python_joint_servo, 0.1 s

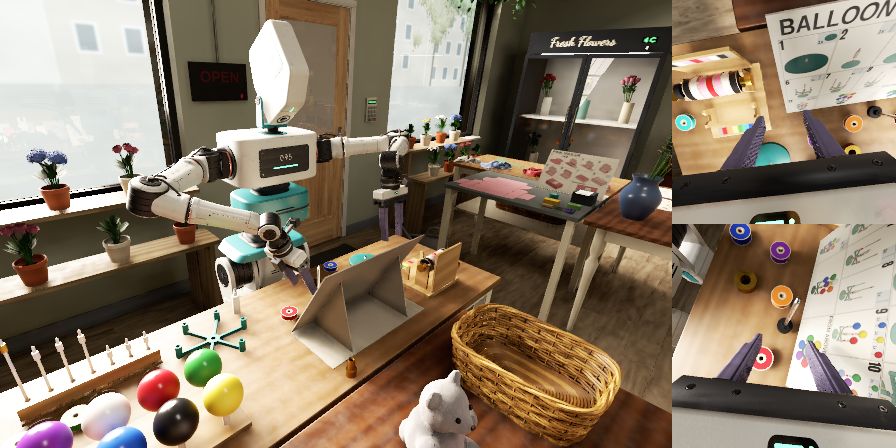R joints 90 52 -109 114 -81 50 136, 397 -113 120, -2 45 -89, 99 13 4, 72. L joints 102 53 -99 114 89 -83 60, 454 229 218, 15 0 -99, 0 -100 0, 63. Torso joints 403. Base. Camera 1174 -702 733, -68 63 -38, 67 74 3
right.servo_j([1.579, 0.915, -1.907, 1.992, -1.407, 0.874, 2.380])
right.gripper.move(0.072)
left.servo_j([1.776, 0.933, -1.730, 1.990, 1.550, -1.451, 1.056])
left.gripper.move(0.063)
torso.move(0.403)
base.move(0.000, 0.000, 0.000)

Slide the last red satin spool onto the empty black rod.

right.servo_j([1.460, 1.088, -1.956, 2.082, -1.514, 0.665, 2.481])
left.servo_j([1.776, 0.933, -1.731, 1.990, 1.549, -1.452, 1.056])
